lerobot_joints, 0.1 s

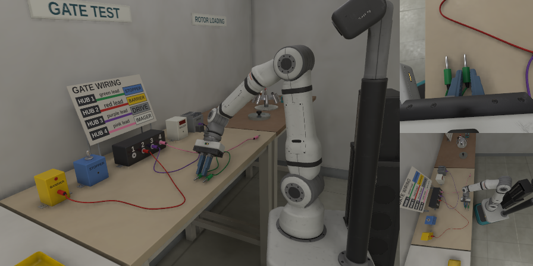R joints 28 0 130 43 64 -121, 413 -35 18, 22 58 -79, 93 -36 -1, 14. Torso joints 292. Base. Camera 144 885 463, 26 -92 -29, -96 -25 -8
{"j1.pos": 28.3, "j2.pos": 0.0, "j3.pos": 129.9, "j4.pos": 43.1, "j5.pos": 63.8, "j6.pos": -121.5, "grip.pos": 13, "t1.pos": 291.6, "forward.pos": 0.0, "left.pos": 0.0, "turn_left.pos": 0.0}

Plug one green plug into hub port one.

{"j1.pos": 28.3, "j2.pos": 0.0, "j3.pos": 129.9, "j4.pos": 43.1, "j5.pos": 63.8, "j6.pos": -121.5, "grip.pos": 0, "t1.pos": 291.6, "forward.pos": 0.0, "left.pos": 0.0, "turn_left.pos": 0.0}
